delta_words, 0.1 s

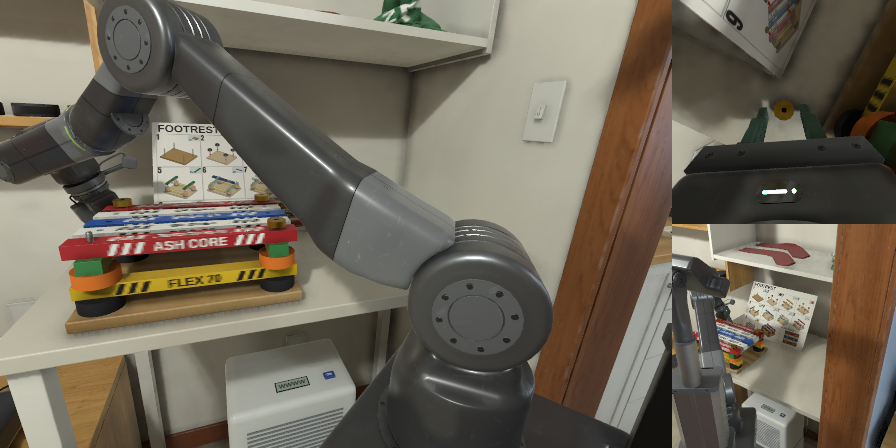R -440 263 659, 26 92 30, 76 0 -64, 46. Base. Camera 286, 1 30 95, 100 -4 0

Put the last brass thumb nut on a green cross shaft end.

R right 4 down 7 away 4 tipaway 0 B500500500
